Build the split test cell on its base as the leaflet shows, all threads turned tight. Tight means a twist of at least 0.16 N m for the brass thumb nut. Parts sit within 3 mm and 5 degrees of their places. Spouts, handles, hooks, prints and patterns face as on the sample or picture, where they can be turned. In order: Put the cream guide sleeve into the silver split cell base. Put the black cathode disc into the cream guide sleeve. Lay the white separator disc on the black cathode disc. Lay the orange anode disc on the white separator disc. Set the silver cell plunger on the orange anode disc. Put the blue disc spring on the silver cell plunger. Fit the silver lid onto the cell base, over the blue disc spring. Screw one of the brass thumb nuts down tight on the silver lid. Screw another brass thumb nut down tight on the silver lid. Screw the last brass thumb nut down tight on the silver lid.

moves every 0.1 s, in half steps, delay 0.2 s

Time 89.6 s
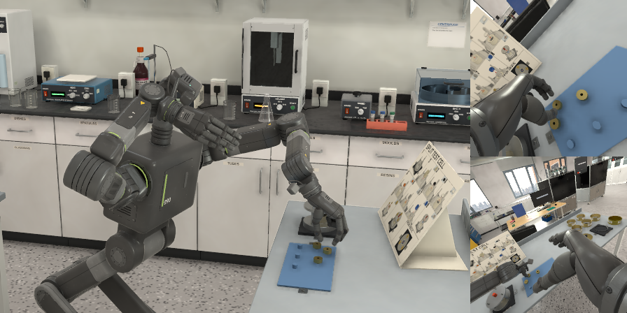C518 R496615660576558529543487411096t515488623i521606624m504606625r487607622l472604602e416624607 L570696673500600500408500538027t515474624i524432625m506432625r490460566l479461560e552637762

L499520503t500497500i500503500m500502500
L499508503t500495500i500505500m500504500
Lt500495500i500505500m500504500
L499500503t500496500i500505500m500504500
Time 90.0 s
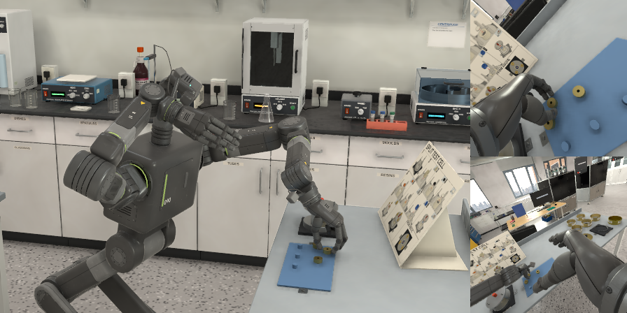C518 R496615660576558529543487411096t515488623i521606624m504606625r487607622l472604602e416624607 L570702674500600500408500538024t515473624i524433625m506434625r490460566l479461560e553640762

Lt500501500i499501500m501500500
Lt500496499i499502499m500501499r500500499l500500499
Lt501492498i499503499m500502499r500500497l500500497
Ll501500497
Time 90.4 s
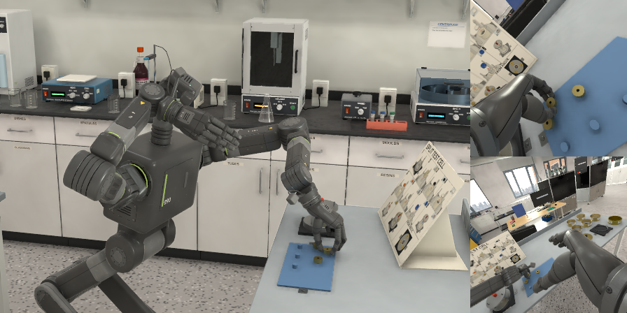C518 R496615660576558529543487411096t515488623i521606624m504606625r487607622l472604602e416624607 L570702674500600499408500538020t515472625i524436626m506436625r490460566l479461560e553640762

L499492503m500503499r500500497
L499480503i499504499r500500497l501499498
L500460504500502500500l500500498e494474506
L502440511500504500500r500500497l500500498
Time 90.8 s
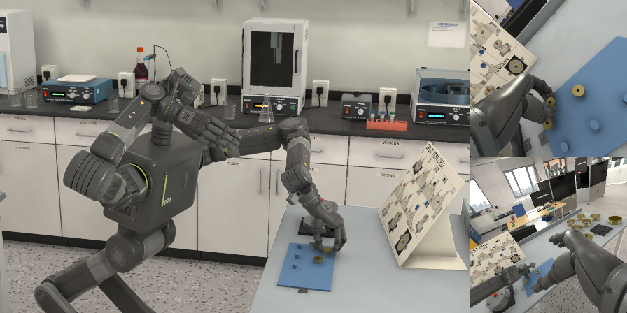C518 R496615660576558529543487411096t515488623i521606624m504606625r487607622l472604602e416624607 L570701674500600500408500538019t515470624i524436626m506436625r490460563l479461556e553640762

L505428525500512500500i500504499l500500498
L509430548500520500500
L516434567500528500500r500499498l500499499
L519440581500534500500
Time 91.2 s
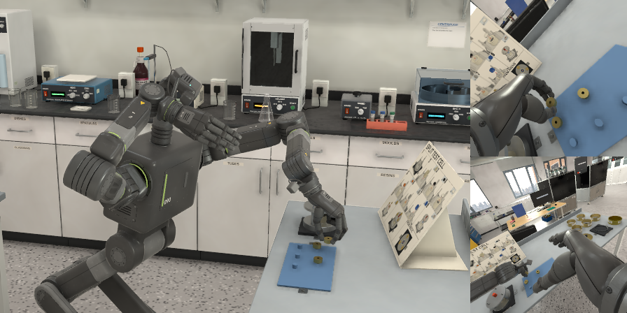C518 R496615660576558529543487411096t515488623i521606624m504606625r487607622l472604602e415624607 L570691676500600500410500543019t515470624i524436626m506436625r490460559l479460554e552634769

L519444586500536500500
L520446587500538500500t500494498r499498499l500499499e490504607
L520454590500538500500e485508606
L521468592500538500500e483516598
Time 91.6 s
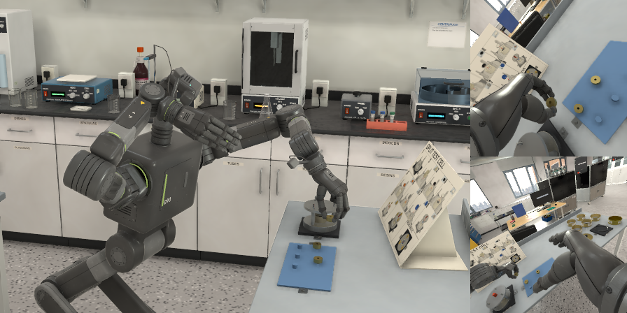C518 R496615660576558529543487411096t515488623i521606624m504606625r487607622l472604602e415624607 L574680691500600500421500562019t515470624i524436626m506436625r490459558l478459553e552634789

L522484594500538500500
L523498593500536500500
L519506581500530500500
L513506559500522500500
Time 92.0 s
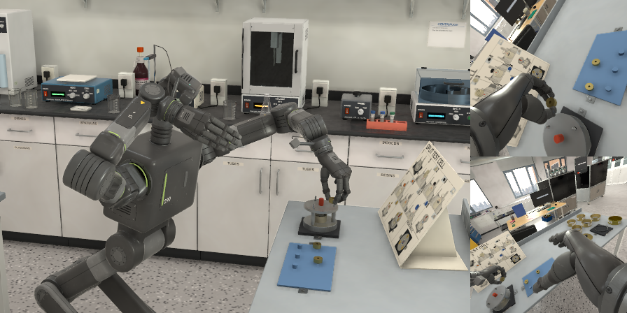C518 R496615660576558529543487411096t515488623i521606624m504606625r487607622l472604602e415624606 L578674709500600499439501579019t515470624i524437626m506436625r490458557l478459552e548639807

L507500535502514499500
L502498515
hold
hold
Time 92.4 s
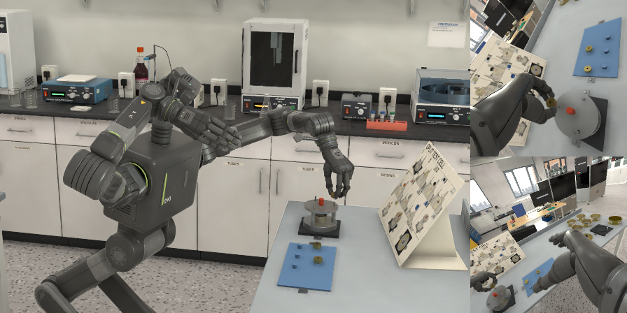C518 R496615660576558529543487411096t515488623i521606624m504606625r487607622l472604602e415624606 L581676719500600499451501587019t515470624i524437626m506436625r490458557l478459552e546642814

L498498501
hold
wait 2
L497498499
hold
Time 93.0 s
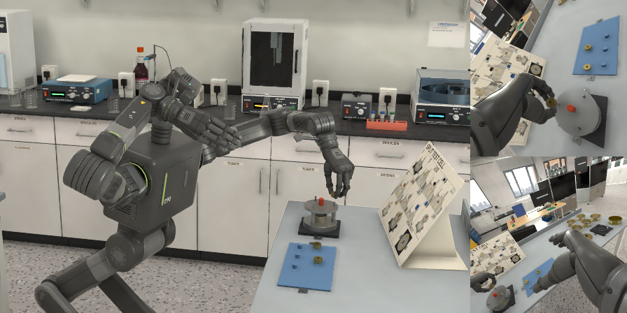C518 R496615660576558529543487411096t515488623i521606624m504606625r487607622l472604602e415624607 L581676719500600500451500587019t515470624i524437626m506436625r490458557l478459552e546642814

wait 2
L496500500
L496504500
L496512500
L497518499
L497520499
L498518501
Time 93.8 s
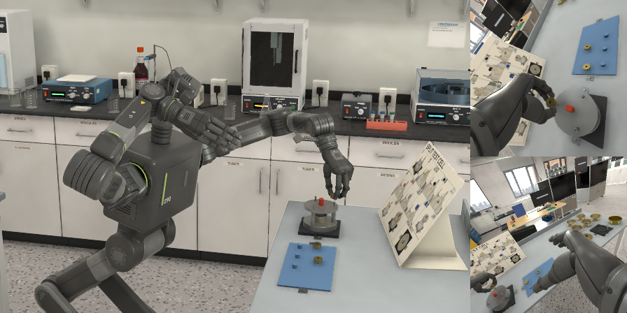C518 R496615660576558529543487411096t515488623i521606624m504606625r487607622l472604602e415624607 L581678719500600500451500587019t515470624i524437626m506436625r490458557l478459552e546643814

L498516501
L497512499
L497506499
hold
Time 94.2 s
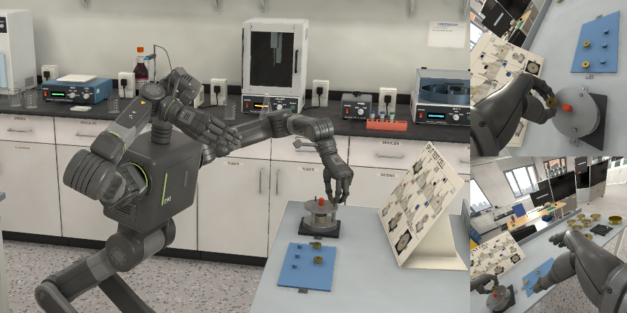C518 R496615660576558529543487411096t515488623i521606624m504606625r487607622l472604602e415624607 L581682719501600500451500587018t515470624i524437626m506436625r490458557l478459552e546645814

Lt502494499
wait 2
L497498499t501497500i500502500m500502500
L499496498t499500500i500501500m500501500
L501496495495502499500t500501500i500499500m500499500
L505496493491502496500t500501500i500498500m500498500
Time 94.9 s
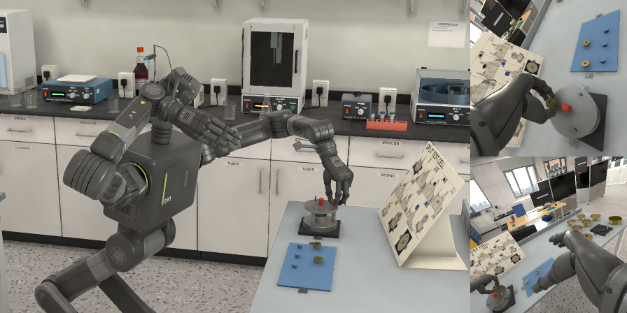C518 R496615660576558529543487411096t515488623i521606624m504606625r487607622l472604602e415624607 L581682719500600500451500587019t514471624i524437626m506436625r490458557l478459552e546645814

L520498495490500494500t500501499i500497500m500497500
L534498494490500494500i500497500e502504499
L535500477493500495500e507494484
L522500457t501494499e515490466
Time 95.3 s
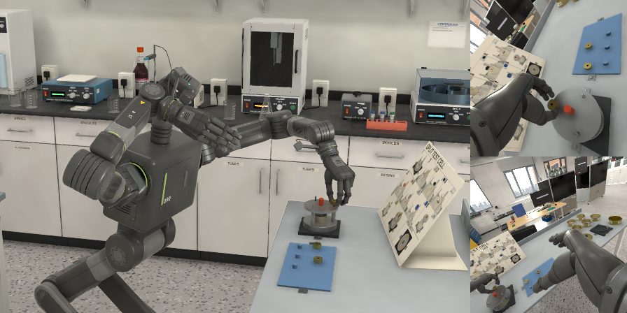C518 R496615661576558529543487411096t515488623i521606624m504606625r487607622l472604602e415624606 L584682718503600494451507587029t514478625i524434626m506434625r490458557l478459552e546646815

L493496451t502493499
L466496464t505493499
L451496496t506496500
L454494524t505501501
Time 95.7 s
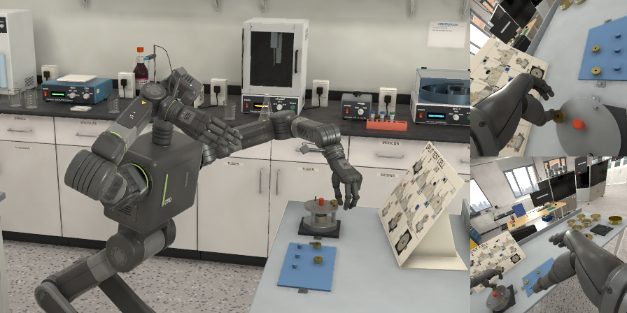C518 R496615660576558529543488411096t515488623i521606624m504606625r487607622l472604602e416624607 L585682710504600492452508587022t511470623i524433626m506433625r490458557l478459552e548644810

L479496544t503503501
L508498546t501506501
L534500531t498506501
L544500509t495505501
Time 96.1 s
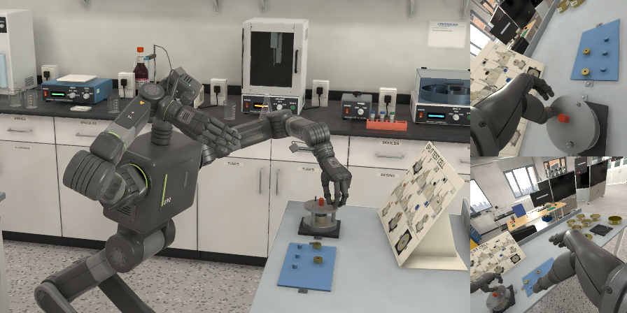C518 R495615660576558529543487411096t515488623i521606624m504606625r487607622l472604602e416624607 L580682716504600492452509587022t521470623i524433626m506433625r490458557l478459552e545645816

L541502479t493500500
L525502455t494495499
L496500449t497491499
L469496462t503490499e507488480
